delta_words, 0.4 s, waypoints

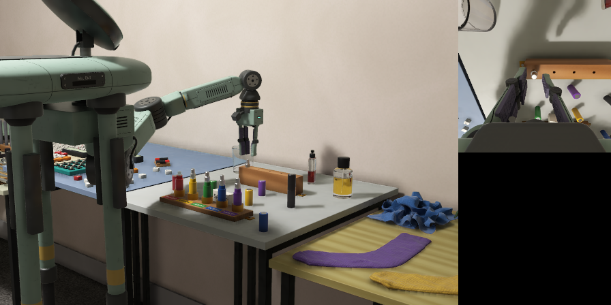R 72 391 2029, 0 100 -1, 75 0 -67, 29. Base. Camera 512, 0 19 98, 100 0 0

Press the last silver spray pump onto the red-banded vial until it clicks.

R down 3 away 1 tipaway 0 B500500500
